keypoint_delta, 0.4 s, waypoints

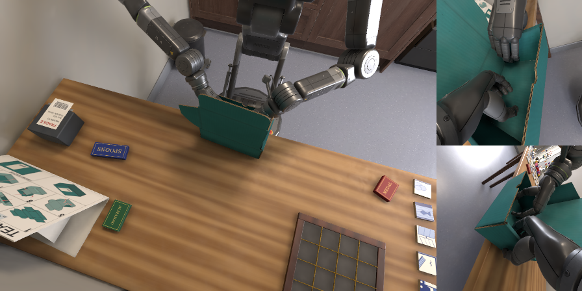R -21 740 439, -19 91 -37, 90 1 -44, 24, tips 13 29 123, 20 68 125, 4 67 124, -12 65 121, -28 67 109. L 110 753 395, 0 100 0, 95 0 30, 35, tips 15 -20 124, 21 -70 125, 4 -71 125, -13 -73 122, -27 -75 109. Base. Camera 1590, 1 91 41, 100 -1 0

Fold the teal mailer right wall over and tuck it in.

R498508499512501498485501510t504519494i500489497m500496499r500498500l500500500 L503515502483500495512500504t500494500i500500500m500500500r500500500l500500501
